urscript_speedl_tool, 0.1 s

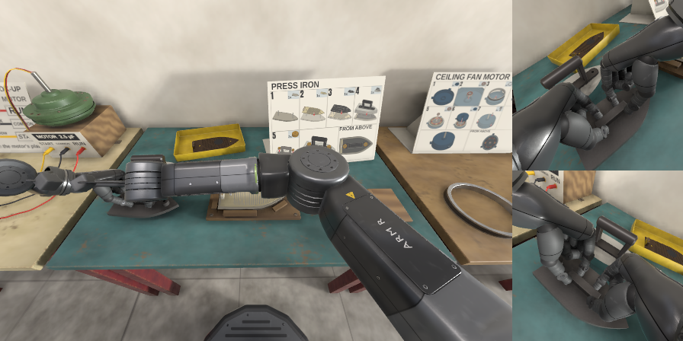R -305 428 280, -33 94 -10, -28 0 96, 3, tips 17 34 124, 16 60 125, 7 44 64, -10 42 57, -21 41 52. L -359 426 282, 32 94 -11, -33 0 -94, 2, tips 17 -35 124, 16 -60 125, 7 -44 64, -10 -41 57, -22 -41 52. Base. Head 0 37. Camera 480, 0 73 68, 100 0 0

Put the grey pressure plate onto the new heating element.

speedl(in_tool([0.000, 0.000, 0.000, 0.00, 0.00, 0.00]), a=5) # right
rq_move(255) # right
set_thumb([0.000, 0.000, 0.000]) # right
set_index([0.000, 0.000, 0.000]) # right
set_middle([0.000, 0.000, 0.000]) # right
set_ring([0.000, 0.000, 0.000]) # right
set_little([-0.003, 0.007, -0.010]) # right
speedl(in_tool([0.000, 0.000, 0.000, 0.00, 0.00, 0.00]), a=5) # left
rq_move(255) # left
set_thumb([0.000, 0.000, 0.000]) # left
set_index([0.000, 0.000, 0.000]) # left
set_middle([0.000, 0.000, 0.000]) # left
set_ring([0.000, 0.000, 0.000]) # left
set_little([0.000, 0.000, 0.000]) # left
set_base([0.000, 0.000, 0.00])
set_head([0.00, 0.00])
